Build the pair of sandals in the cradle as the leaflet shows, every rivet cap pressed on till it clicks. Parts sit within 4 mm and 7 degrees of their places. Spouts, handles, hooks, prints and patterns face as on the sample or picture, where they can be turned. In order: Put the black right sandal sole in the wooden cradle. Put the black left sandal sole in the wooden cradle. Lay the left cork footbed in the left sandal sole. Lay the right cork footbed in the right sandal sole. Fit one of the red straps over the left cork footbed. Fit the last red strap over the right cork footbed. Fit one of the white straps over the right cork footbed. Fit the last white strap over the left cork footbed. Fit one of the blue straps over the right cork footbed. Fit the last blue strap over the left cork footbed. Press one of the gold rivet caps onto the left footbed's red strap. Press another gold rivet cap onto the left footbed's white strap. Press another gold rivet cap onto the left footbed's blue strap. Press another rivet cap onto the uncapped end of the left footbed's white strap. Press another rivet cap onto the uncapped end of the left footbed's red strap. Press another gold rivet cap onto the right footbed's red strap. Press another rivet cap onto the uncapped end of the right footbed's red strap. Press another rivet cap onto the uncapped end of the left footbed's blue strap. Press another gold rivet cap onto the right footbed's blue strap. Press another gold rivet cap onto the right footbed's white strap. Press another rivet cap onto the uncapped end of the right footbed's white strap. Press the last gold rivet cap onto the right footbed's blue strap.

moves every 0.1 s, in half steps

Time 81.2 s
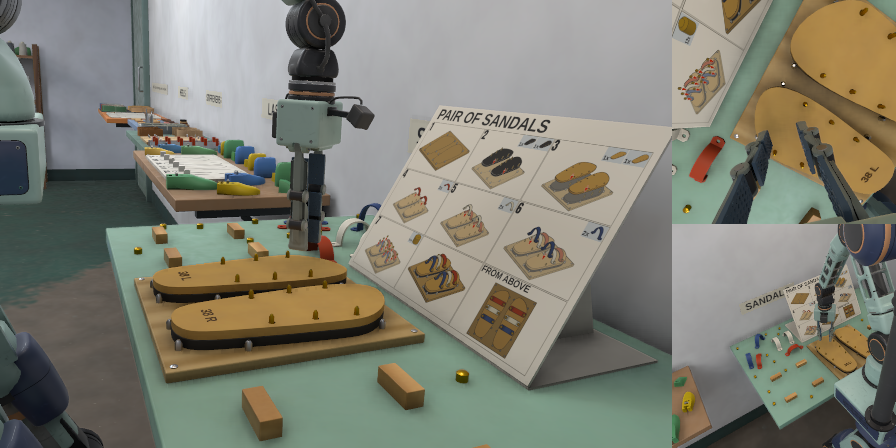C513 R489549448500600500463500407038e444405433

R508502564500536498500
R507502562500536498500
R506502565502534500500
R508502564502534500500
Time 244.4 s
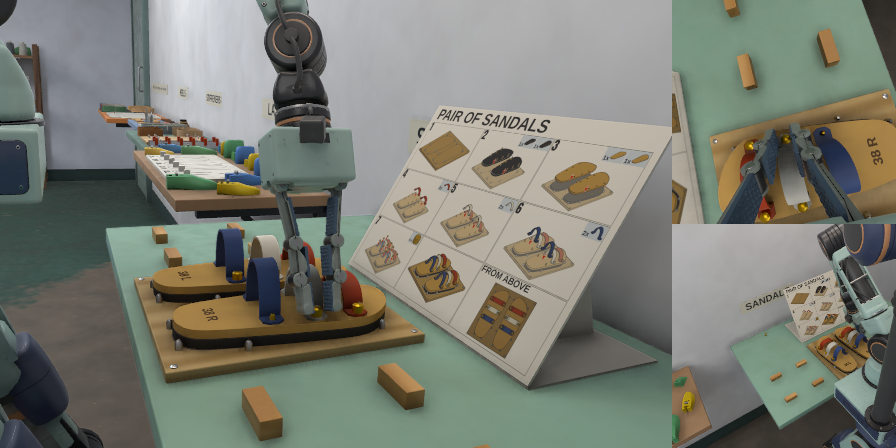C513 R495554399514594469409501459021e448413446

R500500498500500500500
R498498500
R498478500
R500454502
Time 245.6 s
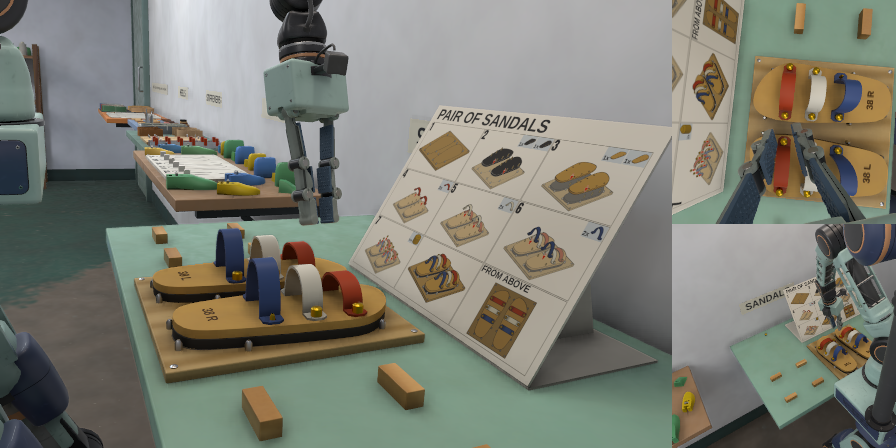C513 R493537434515596478431494428024e427402452

R499502603504468507500
R503504602506466507500
R507508603506466507500
R515510601503466505500
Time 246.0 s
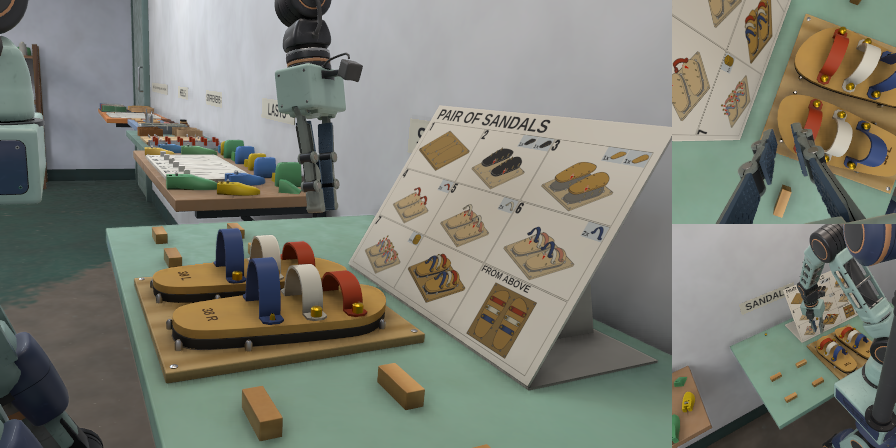C513 R494538457515598484452493412024e426403455

R521512600503464505500
R525512599505464505500
R532514595507466502500
R540518595507464502500
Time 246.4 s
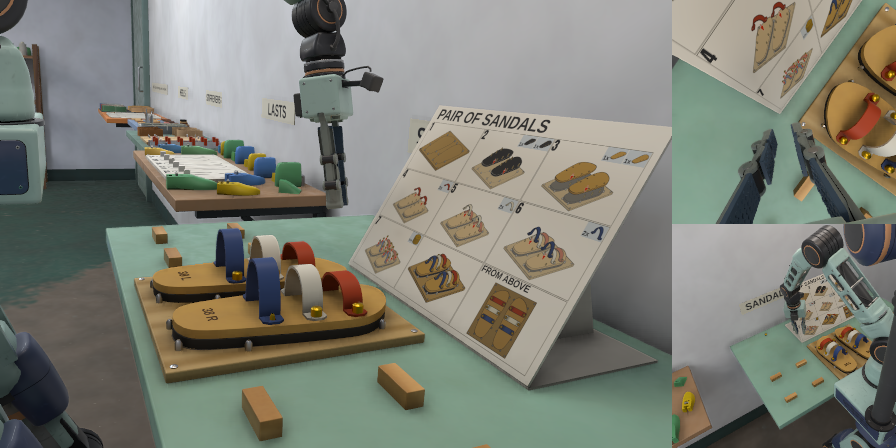C513 R500541479515598491478495403024e431409461

R546522592505464503500
R551524588504466501500
R556526585504466499500
R561526579504466499500
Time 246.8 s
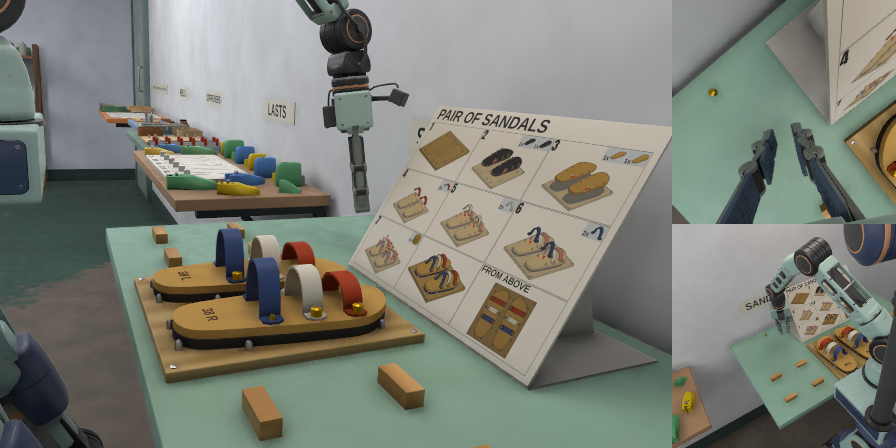C513 R511546499515599497504496400024e441420466

R565528577506468499500
R566530574506468499500
R567530572504468499500
R567530572503468497500
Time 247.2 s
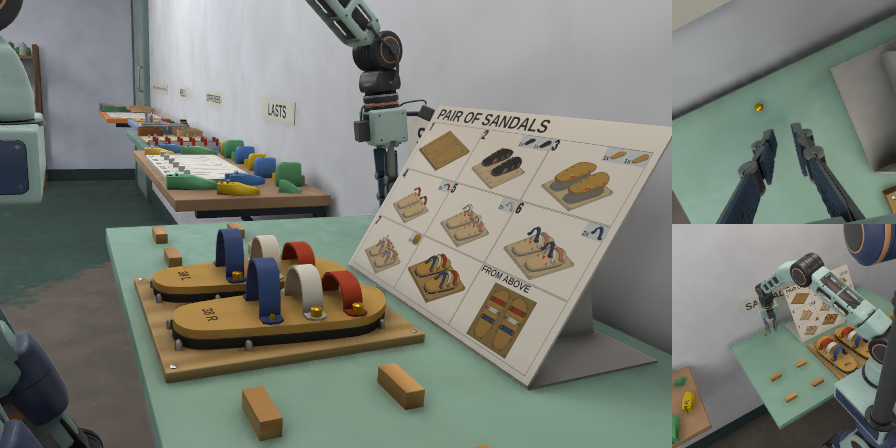C513 R524552513515599502526498403024e452436469

R559526563505472497500
R545520548505478497500
R528512528503488497500
R511504510501496498500
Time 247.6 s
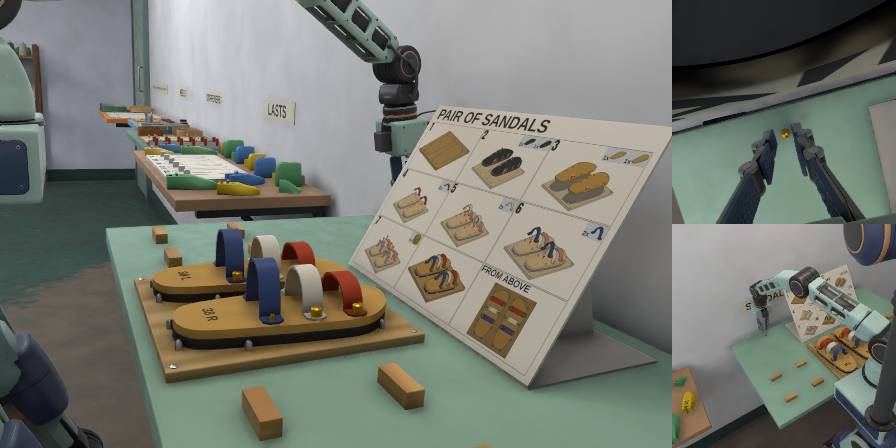C513 R534556524515599507541500409024e459451471

hold
hold
R500512500
R502522500
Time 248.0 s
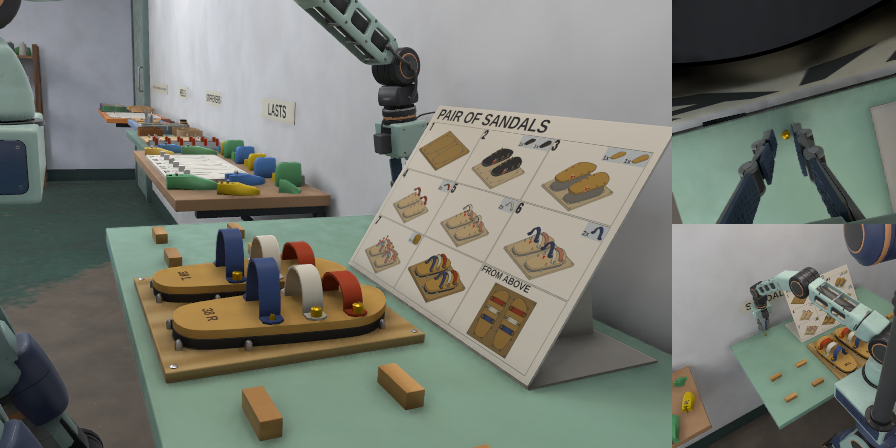C513 R534558524516598507542500409024e459452471

R502526500
R500526500
R500524500
R500516502
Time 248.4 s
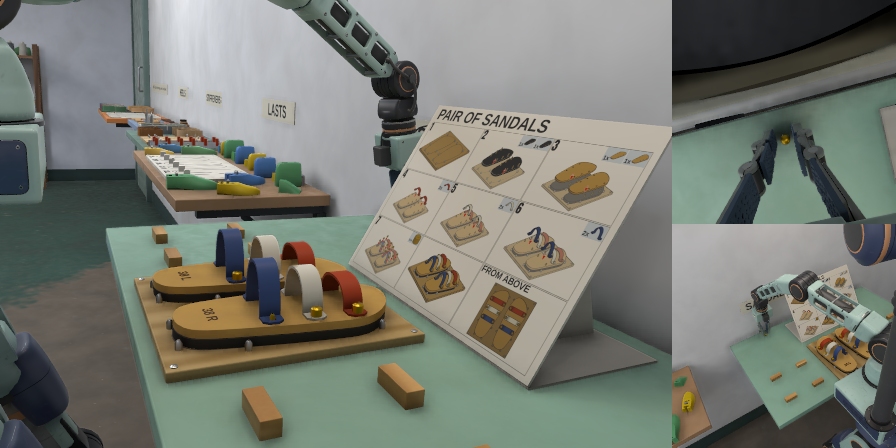C513 R534563524516598508541500409024e460455471

R500508500
hold
hold
R500500500500500500476
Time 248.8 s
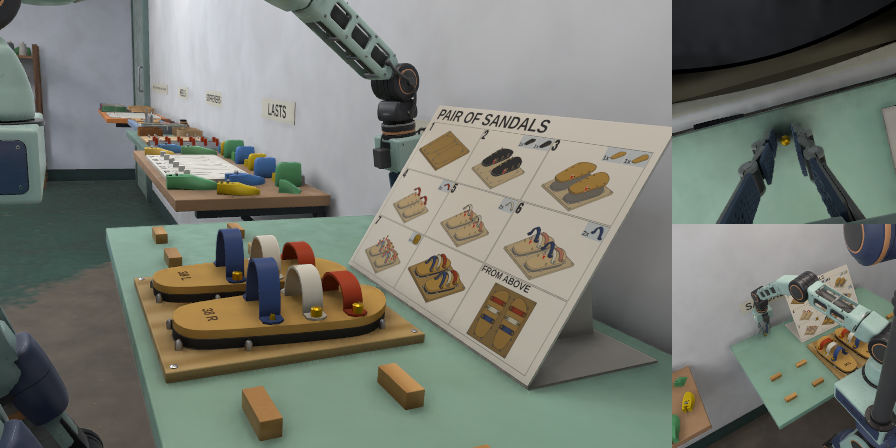C513 R534564524516598508541500409024e460456472

hold
hold
hold
hold
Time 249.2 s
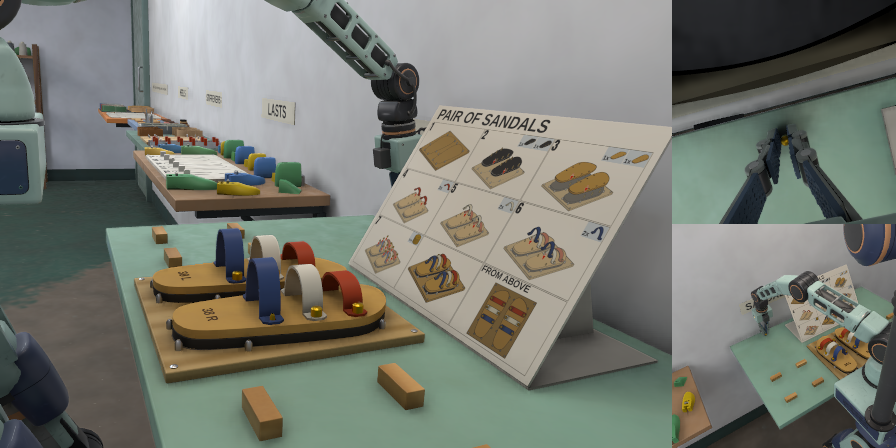C513 R534564524516598508541500409012e460456472

hold
R495498497
R476490485
R452480473500502500500
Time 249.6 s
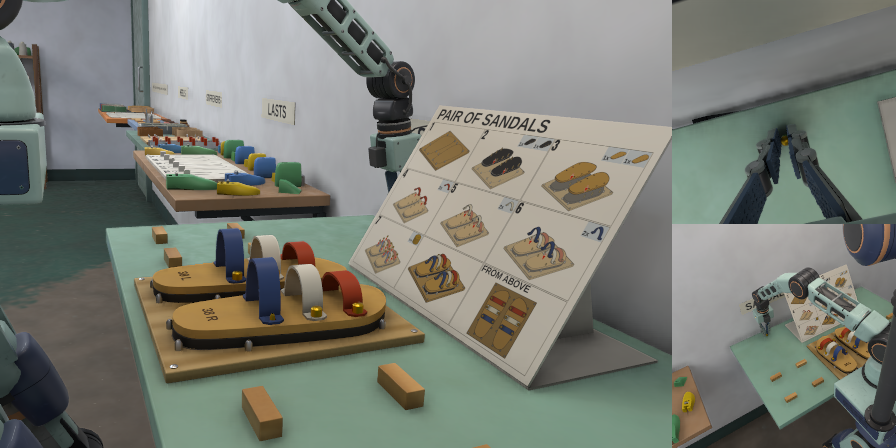C513 R531562522516598508541500409011e459452471

R436468458500508502500
R429462446499514502500
R433458437499520504500
R439456431499526504500
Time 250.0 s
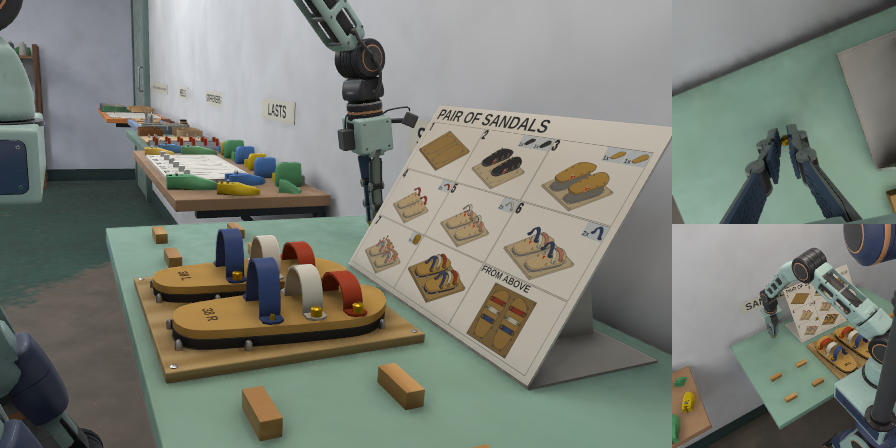C513 R516554510516598507530501405011e450431467

R450454424500532506500
R457452420498534507500
R464456420497536505500
R465460418497536505500
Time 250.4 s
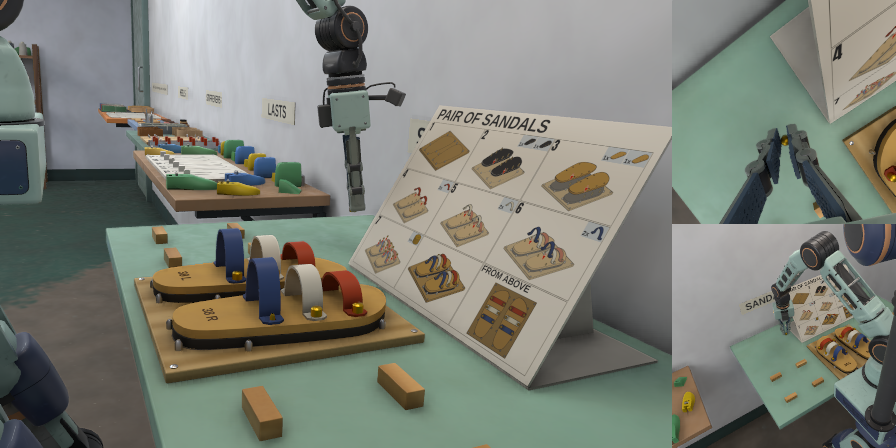C513 R507544493515599502504502400011e441416461

R466464414499536504500
R470468413499536502500
R471472410497536503500
R471474408497536503500
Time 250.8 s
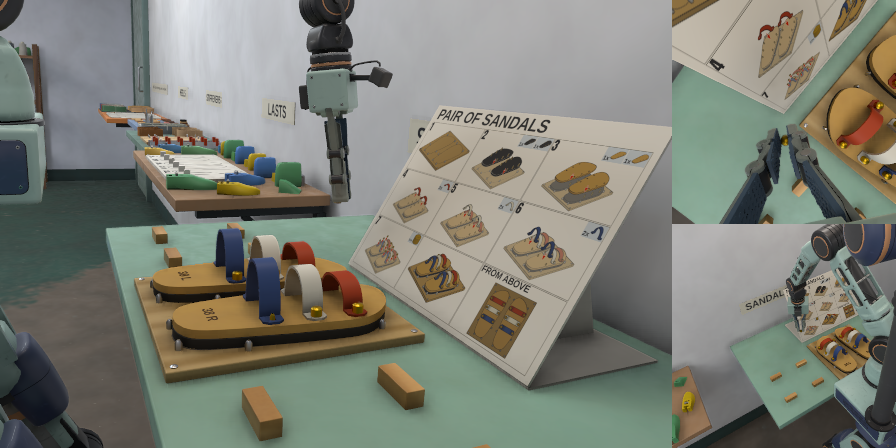C513 R500537473513599498477501403011e434406453

R472478404499536502500
R474484403499534502500
R477488401496534501500
R479490398496536501500
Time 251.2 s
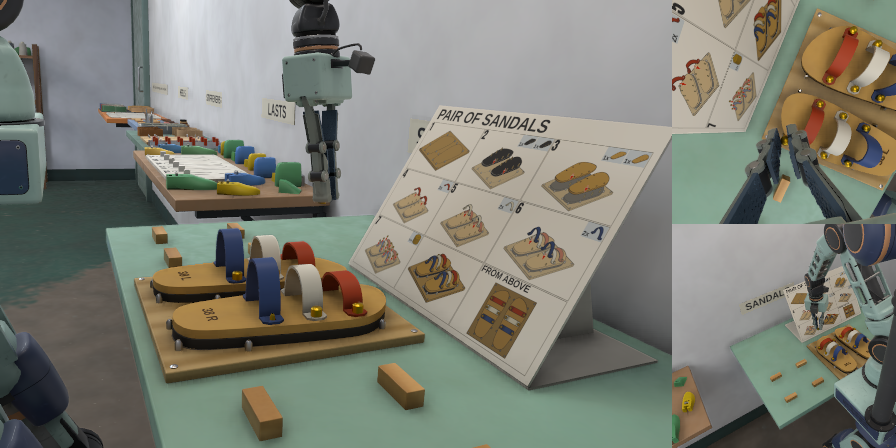C513 R495534454512599495455501411011e428399445

R480494402498534500500
R481498400498532500500
R481500400498532499500
R481500400498532499500
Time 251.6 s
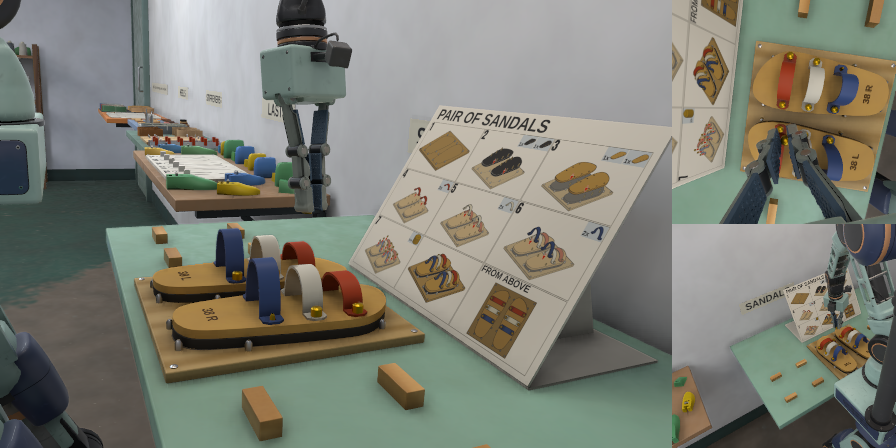C513 R490533429510599491431500427011e426396438

R481500400496532499500
R483500399496532499500
R483508399496532499500
R482520403498532499500
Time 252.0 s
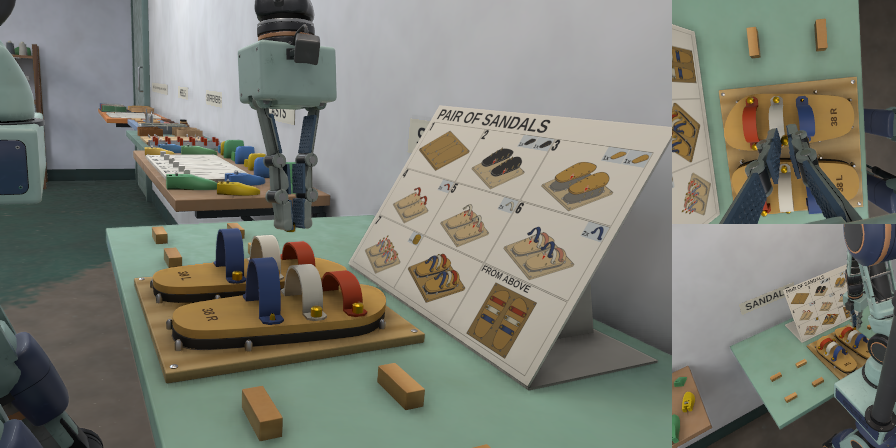C513 R486533409508599487417500444011e428396432

R485544415497528497500
R489562433497520497500
R494568458498512499500
R496562483498506500500
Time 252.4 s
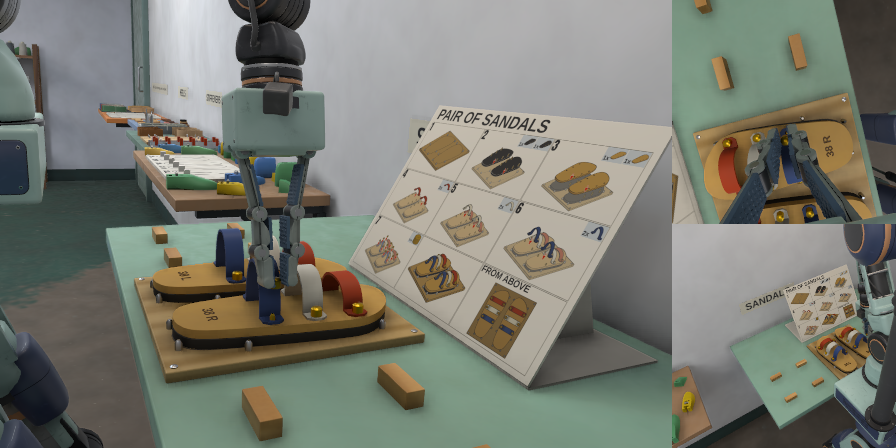C513 R483547394507599484409500459011e440401428

R499536496
R500510500
hold
hold
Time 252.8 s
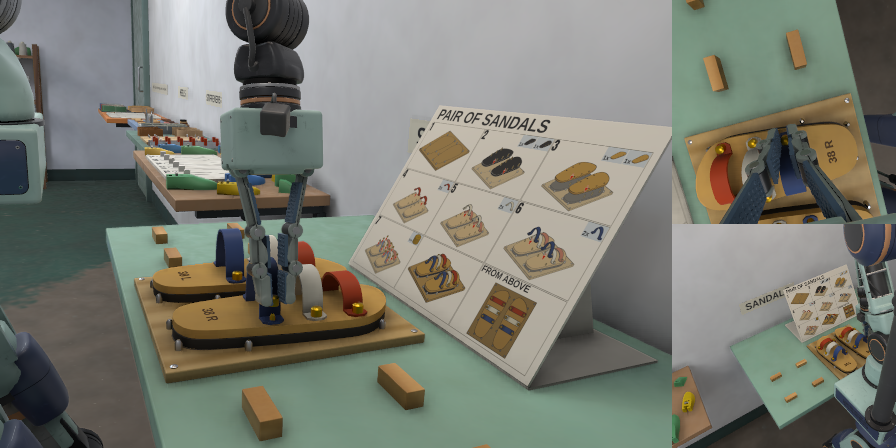C513 R483550393507598484409500459011e444404427

hold
R499504502
R499508504
R499510504
R499510502
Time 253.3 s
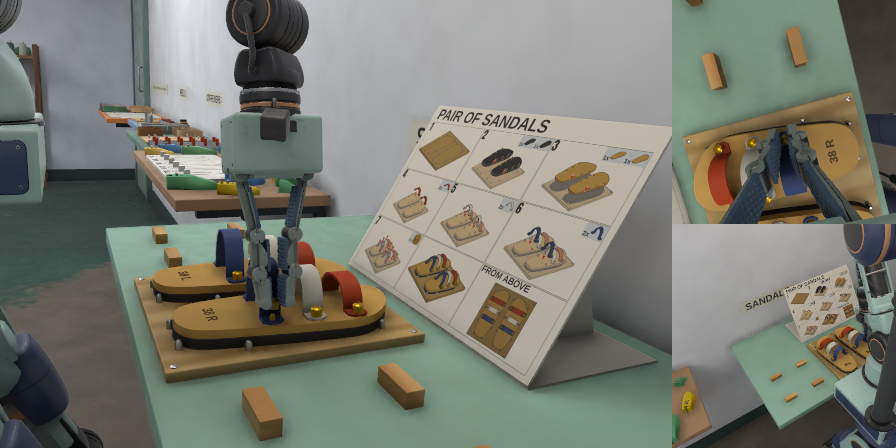C513 R483552394507598484409500459011e445405427

R500510500
R500510500
R500510500
R500512500
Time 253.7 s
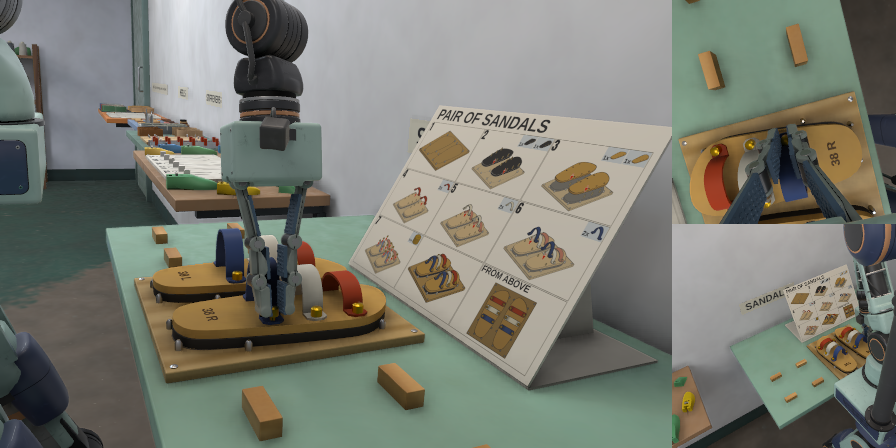C513 R483554394507598484409500459011e447406427

R499514502
R499512502
R499516504
R499520504
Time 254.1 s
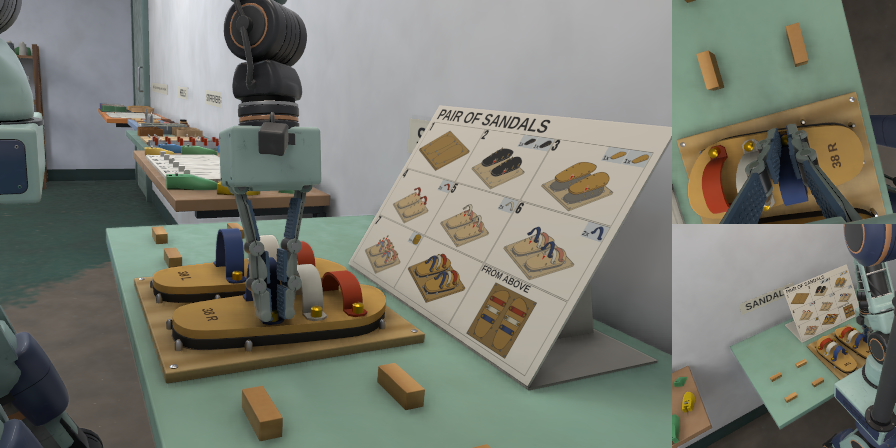C513 R483555394508598484409500459012e448406426

R499524504500500500500
R500502502
hold
hold
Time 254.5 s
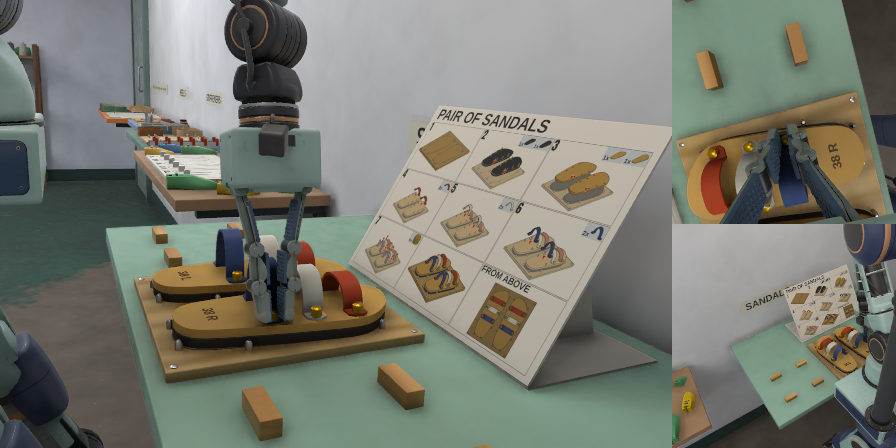C513 R483555394508598483409500459011e448407427

hold
hold
hold
R500498502502500500510
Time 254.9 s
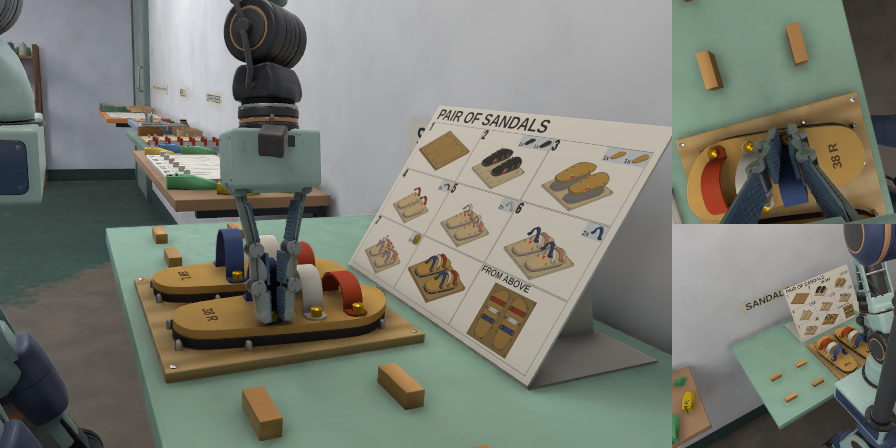C513 R483555394508598484409500459012e448407427

R499498502
hold
hold
R500492500
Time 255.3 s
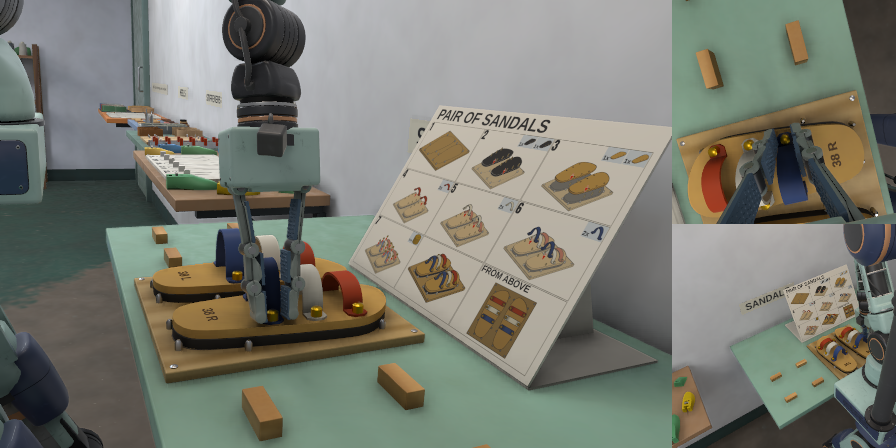C513 R483555394508598484409501459022e447406426

R500466500500500502500
R500438500502500501500
R500418502505500503500
R500406500509500504500
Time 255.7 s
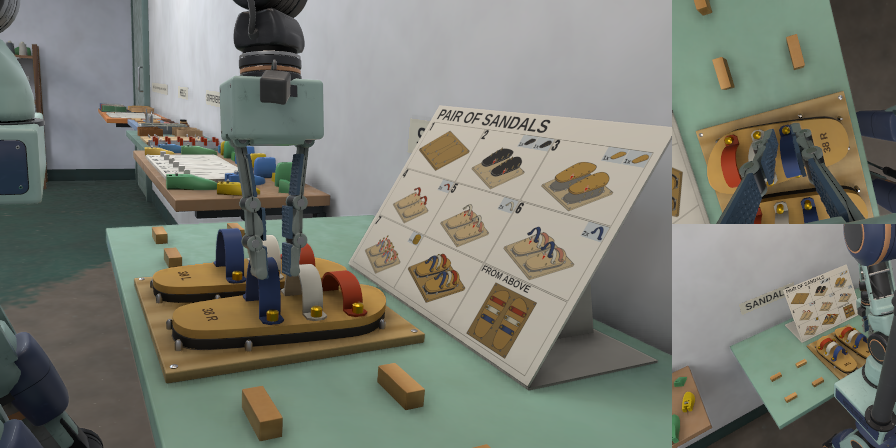C513 R483540394507599487409501459022e437399427

R500402500514500507500
R500406500515502509540
R500422500515502509540
R500444502512500507540
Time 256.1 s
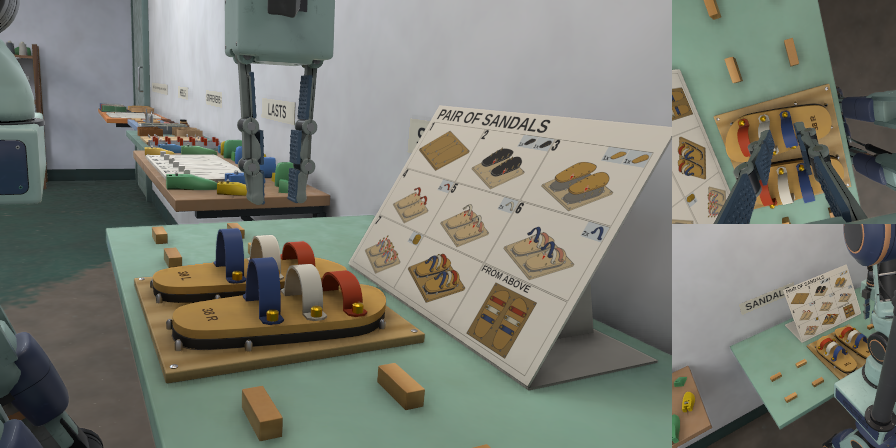C513 R483521394502600498409501460038e423392422

R500474500507500504540
R500494500502500501536
hold
hold
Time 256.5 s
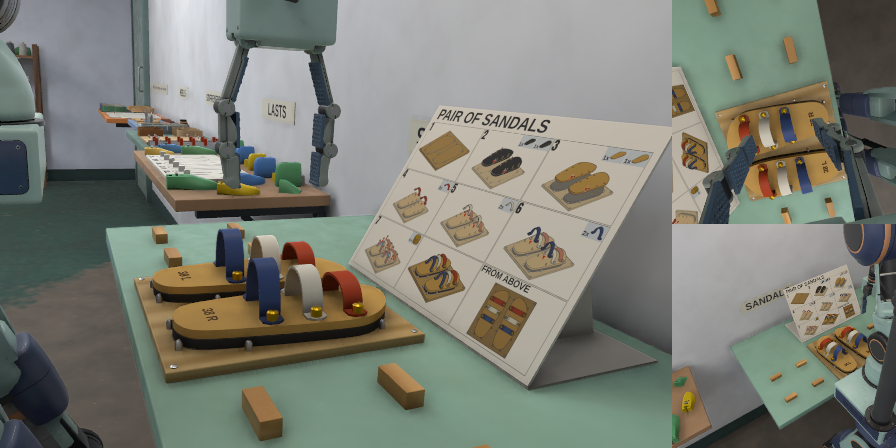C513 R483519394501600500409501459080e421392421

hold
hold
hold
hold
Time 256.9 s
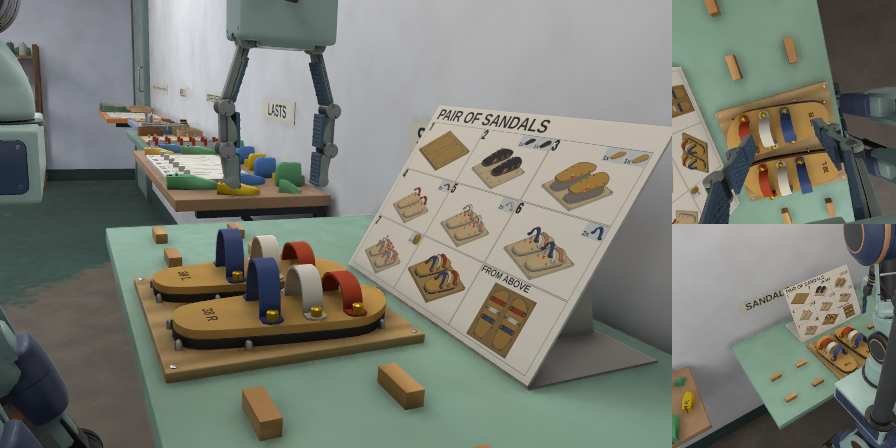C513 R483519394501600500409501459080e421392421

hold
hold
hold
hold
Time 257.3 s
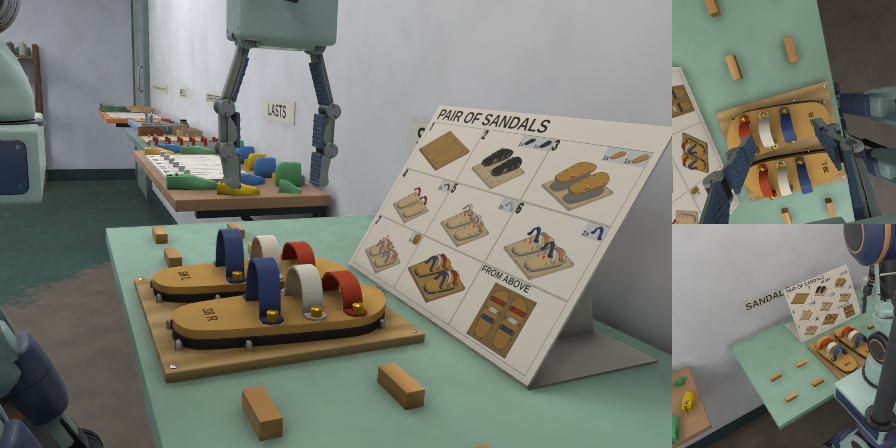C513 R483519394501600500409501459080e421392421

done
